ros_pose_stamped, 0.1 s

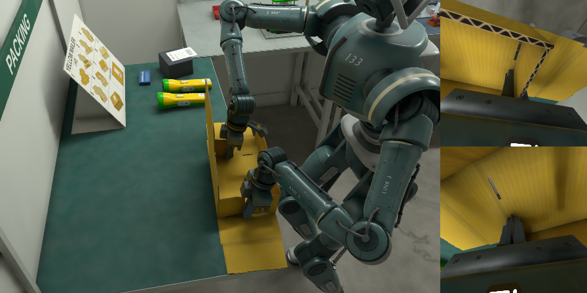R 405 -83 818, 19 -4 -98, 20 98 0, 2. L 400 167 821, 27 -1 -96, 3 100 0, 2. Base. Camera 604 864 1737, -13 -73 -67, -98 18 -1
right_pose: {position: {x: 0.4051, y: -0.0827, z: 0.8184}, orientation: {x: 0.101, y: 0.990, z: -0.010, w: 0.097}}
right_gripper: {position: 0.0023}
left_pose: {position: {x: 0.4003, y: 0.1671, z: 0.8209}, orientation: {x: 0.014, y: 0.991, z: -0.004, w: 0.136}}
left_gripper: {position: 0.0023}
base: {forward: 0.0000, left: 0.0000, turn_left: 0.000}

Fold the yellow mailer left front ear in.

right_pose: {position: {x: 0.4131, y: -0.0819, z: 0.8164}, orientation: {x: 0.084, y: 0.991, z: -0.006, w: 0.101}}
right_gripper: {position: 0.0000}
left_pose: {position: {x: 0.4013, y: 0.1673, z: 0.8180}, orientation: {x: -0.003, y: 0.991, z: 0.002, w: 0.134}}
left_gripper: {position: 0.0000}
base: {forward: 0.0001, left: -0.0001, turn_left: 0.000}
